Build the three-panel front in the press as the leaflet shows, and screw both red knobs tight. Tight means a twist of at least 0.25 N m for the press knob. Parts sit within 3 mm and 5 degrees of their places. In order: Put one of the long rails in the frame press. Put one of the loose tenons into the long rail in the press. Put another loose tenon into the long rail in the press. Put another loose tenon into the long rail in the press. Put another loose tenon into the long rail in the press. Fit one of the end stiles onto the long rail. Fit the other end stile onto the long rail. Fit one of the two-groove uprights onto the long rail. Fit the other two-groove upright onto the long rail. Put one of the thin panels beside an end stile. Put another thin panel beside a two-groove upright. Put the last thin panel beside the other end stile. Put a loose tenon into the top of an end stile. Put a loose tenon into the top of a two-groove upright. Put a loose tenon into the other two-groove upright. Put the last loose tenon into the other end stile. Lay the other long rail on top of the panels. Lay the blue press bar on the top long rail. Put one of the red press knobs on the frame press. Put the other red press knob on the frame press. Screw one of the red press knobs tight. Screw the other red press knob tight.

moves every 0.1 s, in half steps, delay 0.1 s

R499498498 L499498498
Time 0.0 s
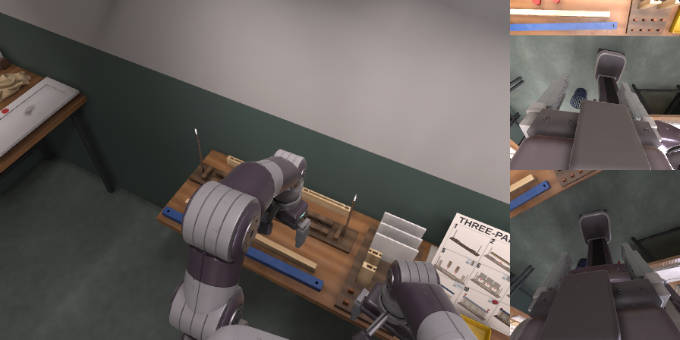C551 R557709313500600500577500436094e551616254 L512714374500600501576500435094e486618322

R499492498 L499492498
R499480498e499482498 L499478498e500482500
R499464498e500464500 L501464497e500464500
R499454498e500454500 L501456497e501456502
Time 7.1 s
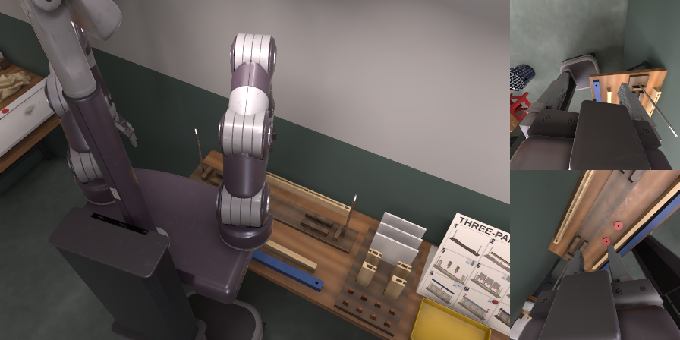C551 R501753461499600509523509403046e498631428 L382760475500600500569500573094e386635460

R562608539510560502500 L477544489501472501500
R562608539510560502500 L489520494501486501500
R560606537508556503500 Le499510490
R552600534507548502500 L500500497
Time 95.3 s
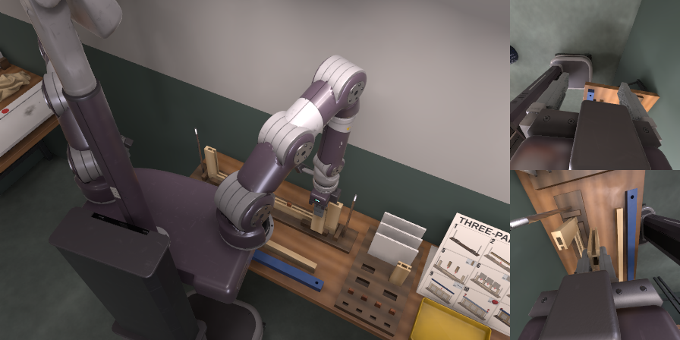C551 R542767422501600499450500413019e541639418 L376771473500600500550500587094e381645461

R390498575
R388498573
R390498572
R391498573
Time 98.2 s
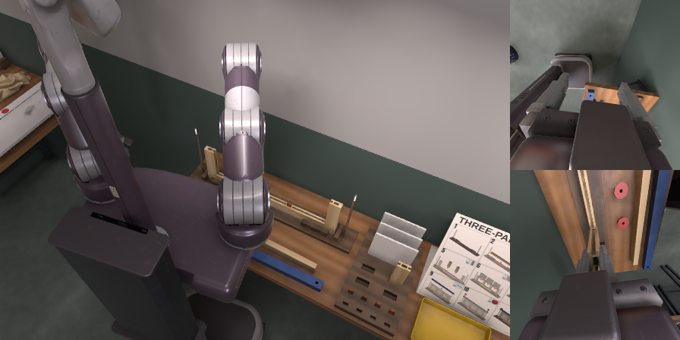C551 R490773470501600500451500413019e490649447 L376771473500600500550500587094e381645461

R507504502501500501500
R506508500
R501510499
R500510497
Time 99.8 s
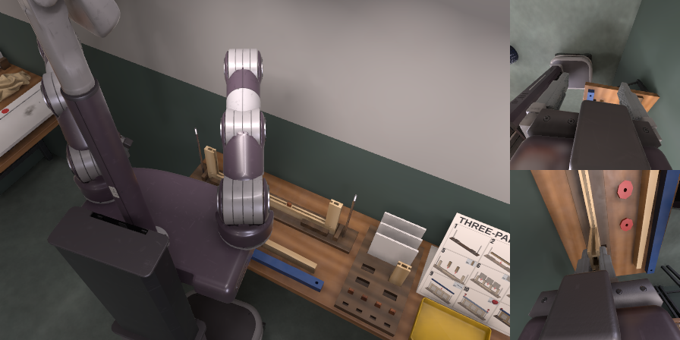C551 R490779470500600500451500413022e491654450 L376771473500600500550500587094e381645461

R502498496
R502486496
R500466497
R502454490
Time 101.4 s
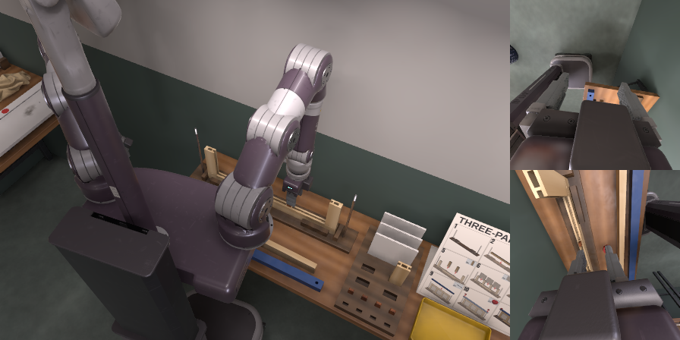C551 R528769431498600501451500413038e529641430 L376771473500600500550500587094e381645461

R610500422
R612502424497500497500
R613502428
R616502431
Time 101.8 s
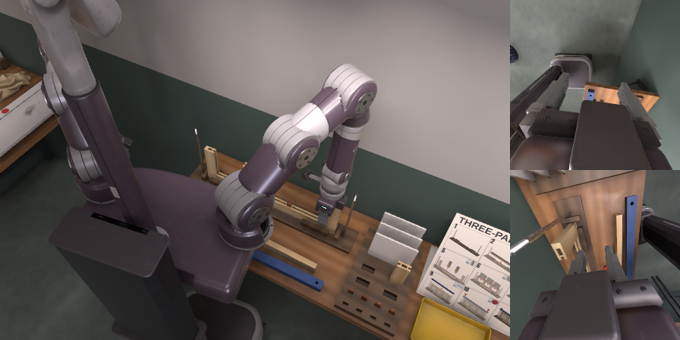C551 R551770415499600501451500413038e548642411 L376771473500600500550500587094e381645461

R621502434
R624504435
R618510431
R615512434
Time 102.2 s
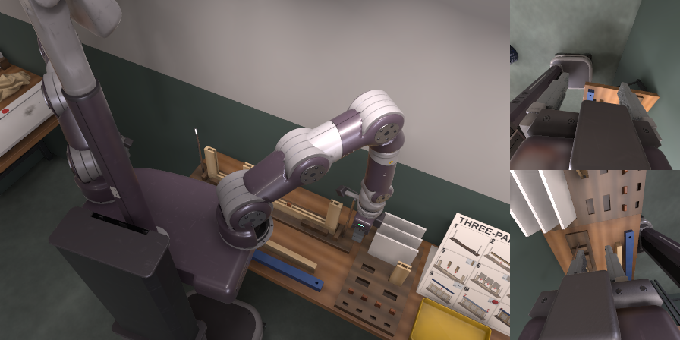C551 R575771401499600500451500413038e558646395 L376771473500600500550500587094e381645461

R613514437
R599522443
R576536456
R551544470
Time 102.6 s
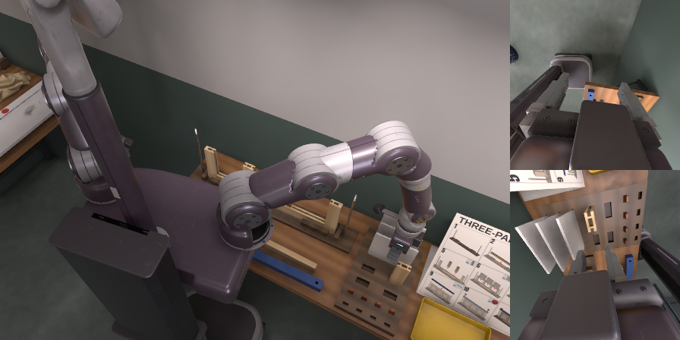C551 R598775388499600500451500413038e565656384 L376771473500600500550500587094e381645461

R529544482
R515532492
hold
R500502500
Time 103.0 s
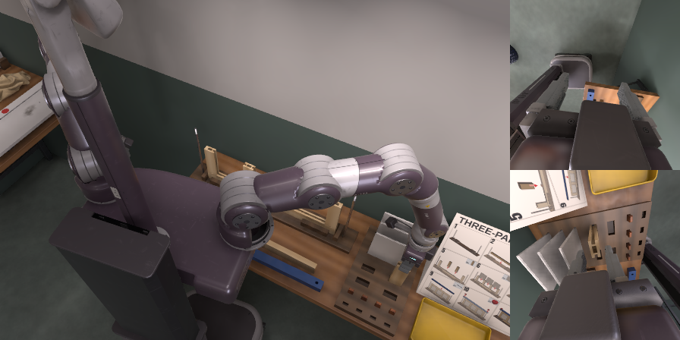C551 R605784384499600500451499413038e569667381 L377771473500600500550500587094e381645461

hold
hold
hold
hold
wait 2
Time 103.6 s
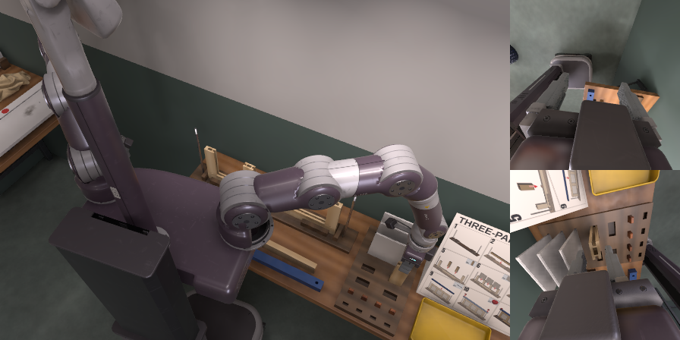C551 R606785384500600500451500413038e569667381 L376771473500600500550500587094e381645461

hold
R496496498
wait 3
R496514498
R496532498
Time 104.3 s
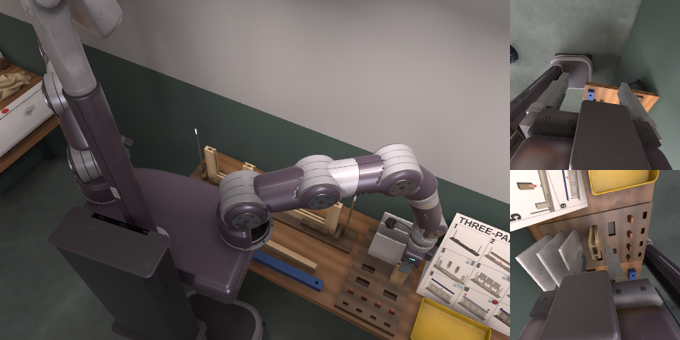C551 R605785384500600500451500413038e569667381 L376771473500600500550500587094e381645461

R496538498
R497532500
R499518499
R497506500501500499462
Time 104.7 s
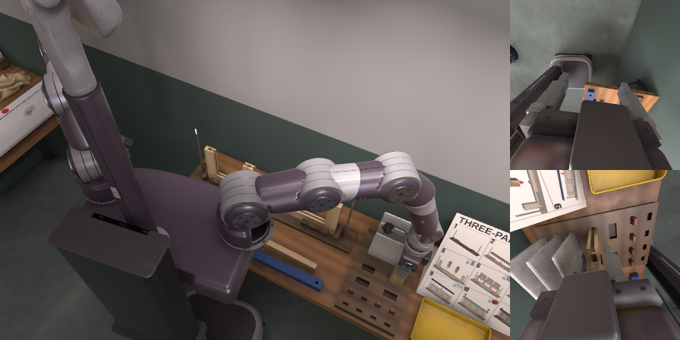C551 R605792384499600500451500413038e570673381 L376771473500600500550500587094e381645461

hold
R499496499
hold
R499494499
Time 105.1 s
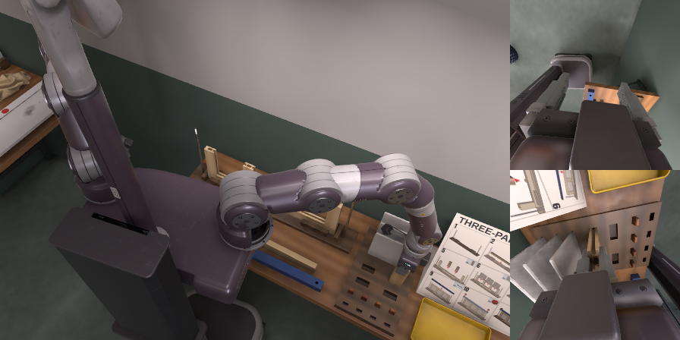C551 R605793384500600500451500413018e570674381 L376771473500600500550500587094e381645461

R499478499
R497456500
R494432500
R490418501
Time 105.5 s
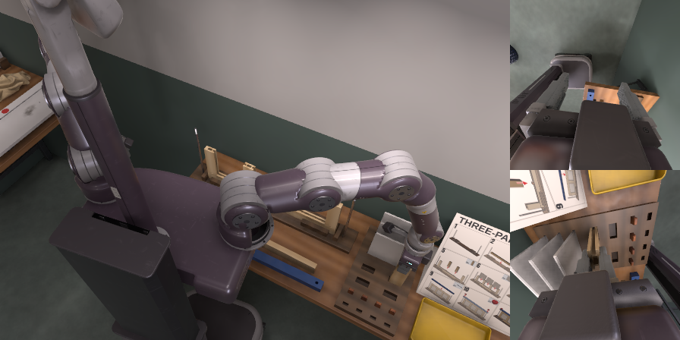C551 R605789384500600500451501413019e569670381 L377771473500600500550500587094e381645461

R474418510
R453432523
R426454540
R404472551
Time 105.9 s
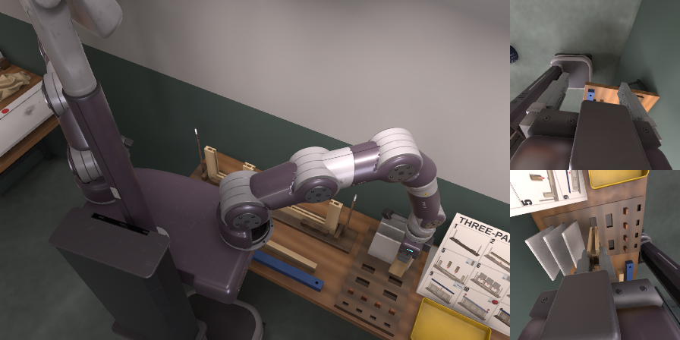C551 R600773387501600500451501413019e565654383 L376771473500600500550500587094e381645461

R389482559
R386486562
R386488565
R387490566
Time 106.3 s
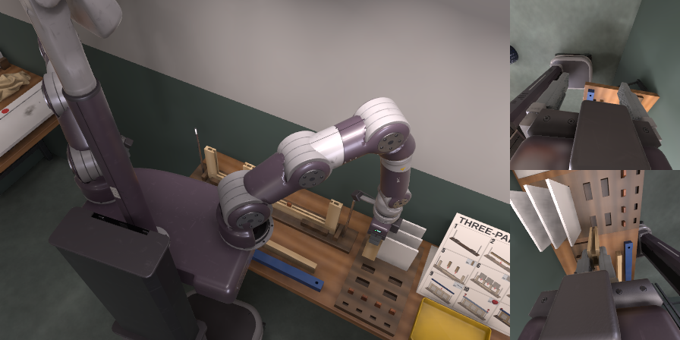C551 R579768399501600500451500413019e557644393 L376771473500600500550500587094e381645461

R389492570
R391496573
R394498576
R398496578500500503500
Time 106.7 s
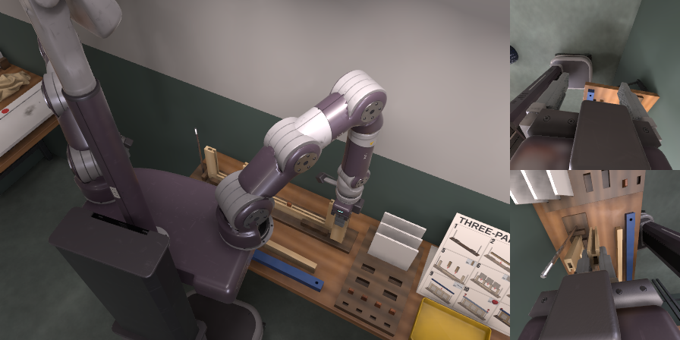C551 R556767413501600500451501413019e547639408 L376771473500600500550500587094e381645461

R398494581
R401494581503500503500
R411498580
R426502577
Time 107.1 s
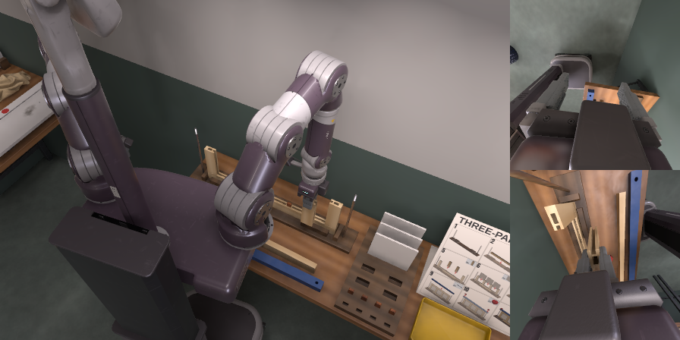C551 R534767429501600499451500413019e530639424 L376771473500600500550500587094e381645461

R453510574
R478518571
R495520558
R503516543
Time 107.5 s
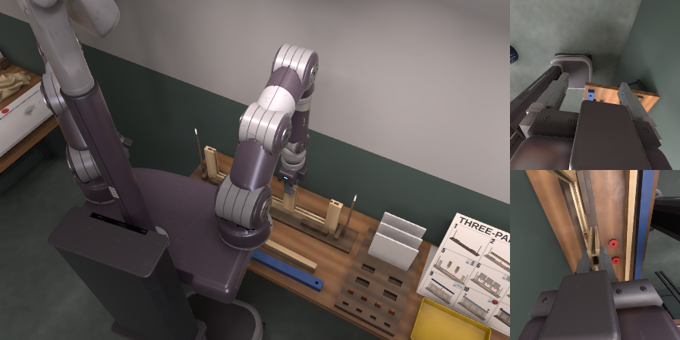C551 R523770444500600500451500413019e520642435 L376771473500600500550500587094e381645461

R503508521
hold
hold
R501498499
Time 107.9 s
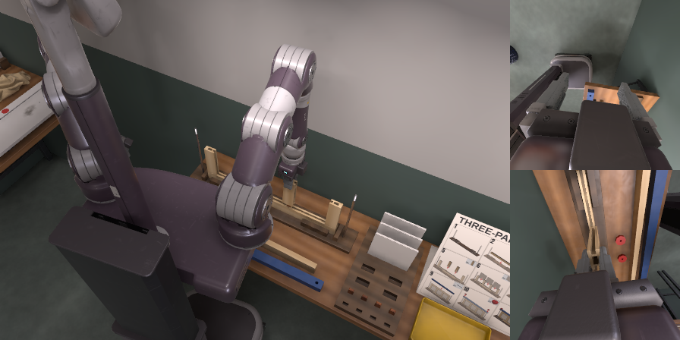C551 R523772449500600500451500413019e519645438 L376771473500600500550500587094e381645461

hold
hold
hold
hold
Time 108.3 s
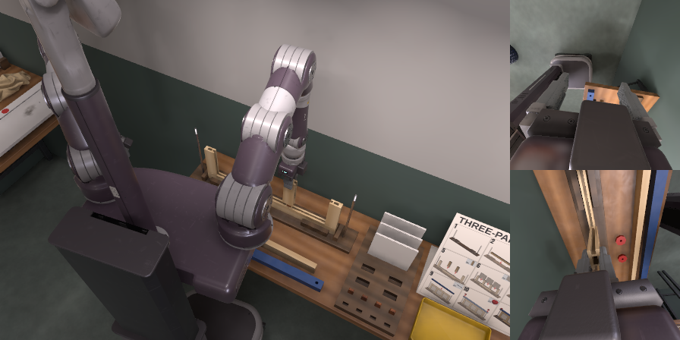C551 R524772450500600500451500413019e519645438 L376771473500600500550500587094e381645461

hold
R502498496
hold
Re502502509
R500500497
hold
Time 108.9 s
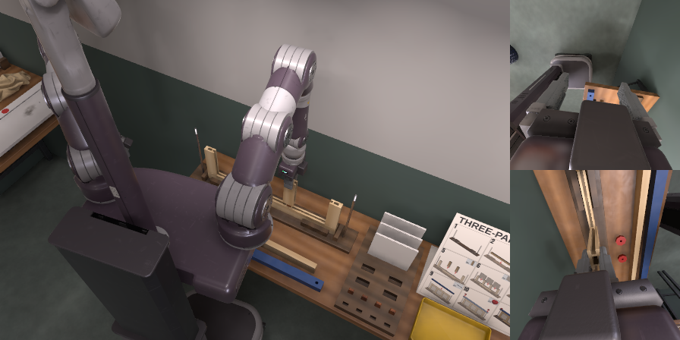C551 R524772449500600500451500413019e519645438 L376771473500600500550500587094e381645461

hold
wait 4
R501500499
R503502503
R504504504
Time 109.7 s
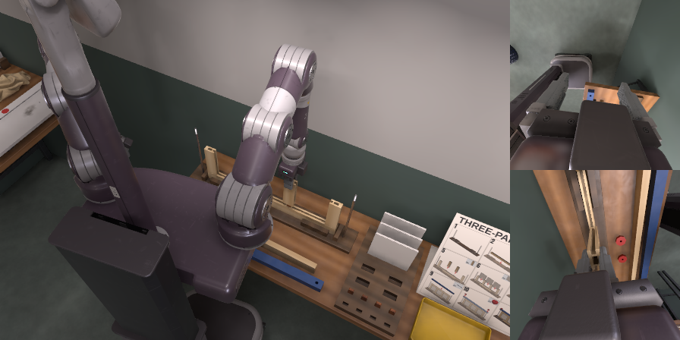C551 R524772449500600500451500413019e519645439 L376771473500600500550500587094e381645461

R504506504
R501508501
R501510499
R500510497
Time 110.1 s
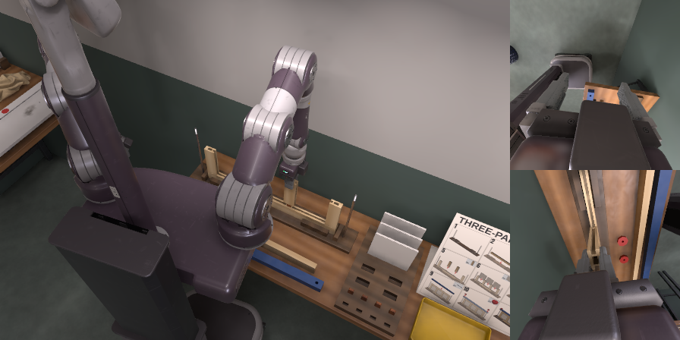C551 R524774451500600500451500413019e520647439 L376771473500600500550500587094e381645461

R500510497
R500510497
R500510497
R499510499
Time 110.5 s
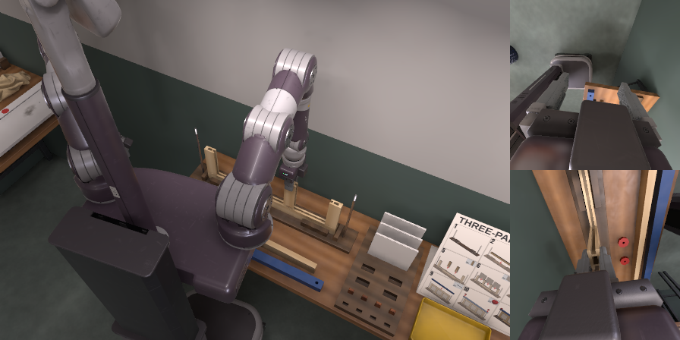C551 R524777451500600500451500413019e520649440 L376771473500600500550500587094e381645461

R499510499
R500508497
R500504497
hold
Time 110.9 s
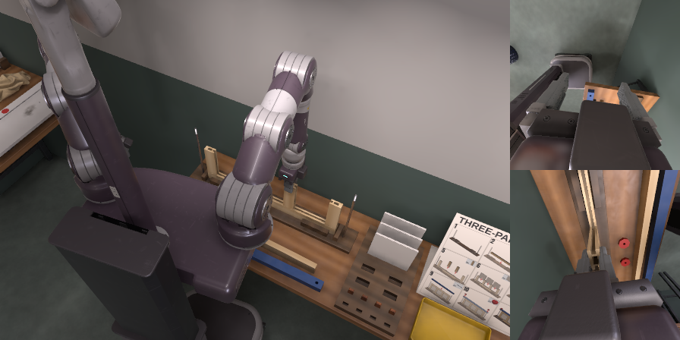C551 R524779451500600500451500413019e520652441 L376771473500600500550500587094e381645461

hold
hold
R501502499499500501515
R501500499500500500513
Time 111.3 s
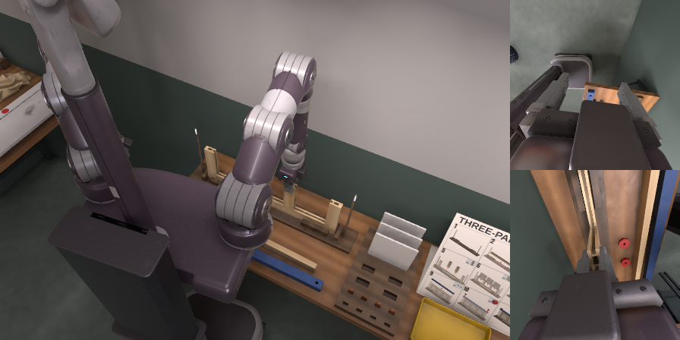C551 R524779451500600500451500413018e520652441 L376771473500600500550500587094e381645461

hold
hold
R500494497
R500478497
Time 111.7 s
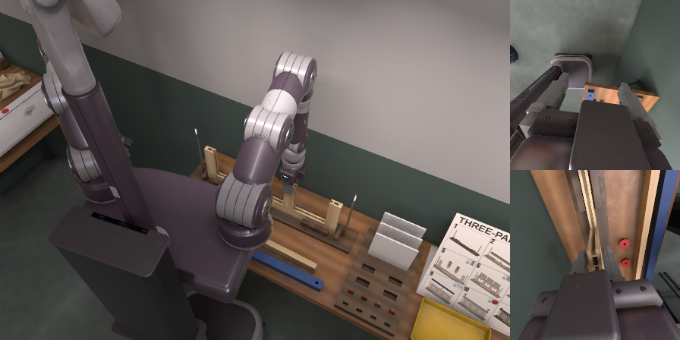C551 R524779451500600500451500413031e520652441 L376771473500600500550500587094e381645461

R502460496
R505454485
R509458471
R515472454
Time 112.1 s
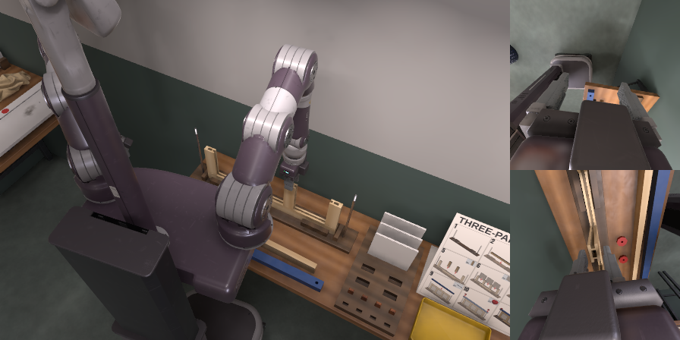C551 R525771449500600501451501413031e520645438 L376771473500600500550500587094e381645461

R520486442
R534494430499500501496
R556498415
R576500408
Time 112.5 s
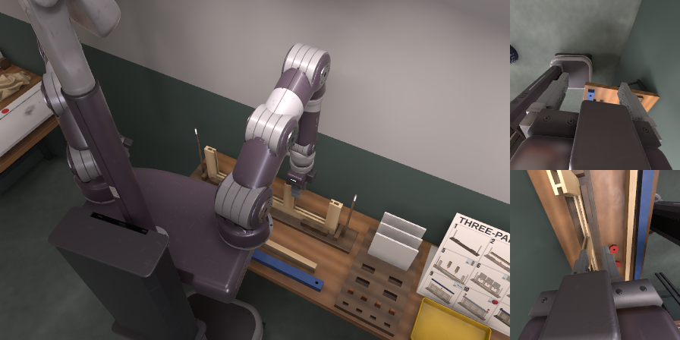C551 R531768437500600500451500413027e526641432 L376771473500600500550500587094e381645461

R589502407
R598502415
R605502422
R610500434
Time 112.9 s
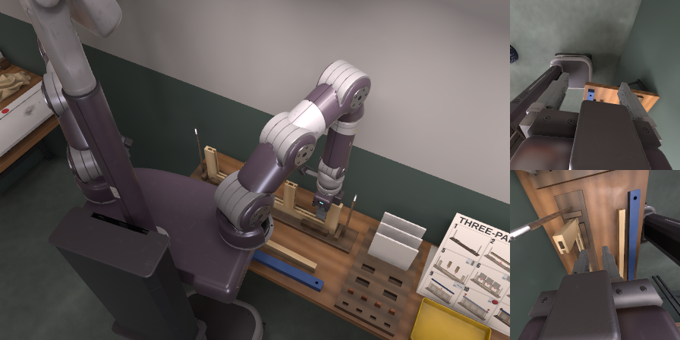C551 R549769418499600501451500413027e543641416 L376771473500600500550500587094e381645461

R619498447
R625496460
R626498467
R622502474
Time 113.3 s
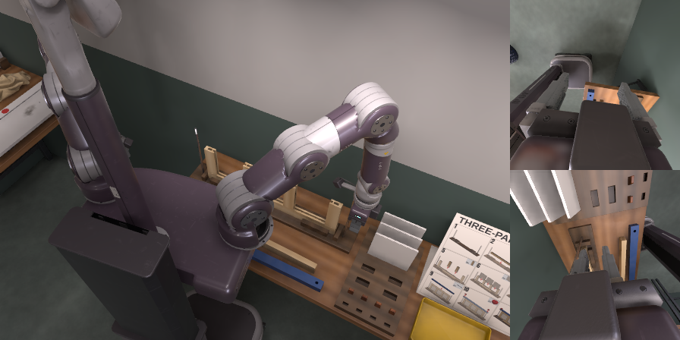C551 R573770408499600501451500413027e555644401 L376771473500600500550500587094e381645461

R619506480
R609514483
R580530485
R553542487
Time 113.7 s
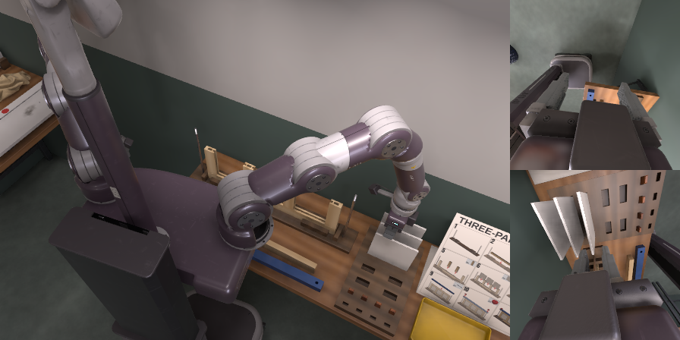C551 R597773404498600500451500413027e562653394 L376771473500600500550500587094e381645461

R530542492
R514530495
R503514497
Re487514498 Le499500501
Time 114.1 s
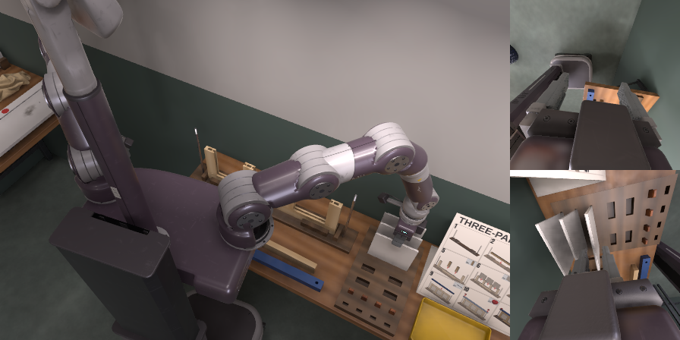C551 R603781402499600500451499413027e566663393 L377771473500600500550500587094e381645461

R499498499
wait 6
R497498500
hold
R497498500
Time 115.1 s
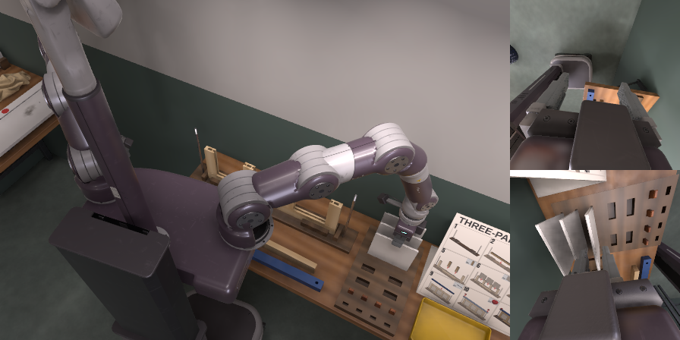C551 R603781402499600500451500413027e566664393 L376771473500600500550500587094e381645461

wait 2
R496514496499500499500
R495532494
R496540496
R500534497
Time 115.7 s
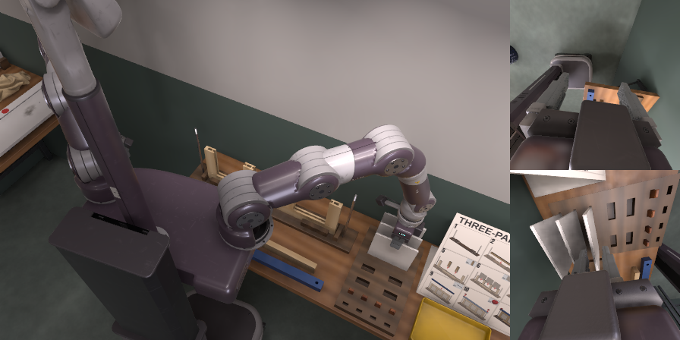C551 R602784402500600499451499413027e567666393 L376771473500600500550500587094e381645461

R499520499
R499506499501500499472
R499498499
hold
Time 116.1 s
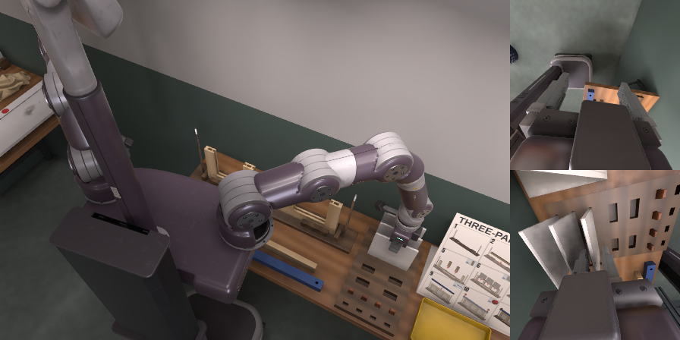C551 R602789402500600500451500413011e568671393 L377771473500600500550500587094e381645461

hold
R499494499
R497476500
R496454498
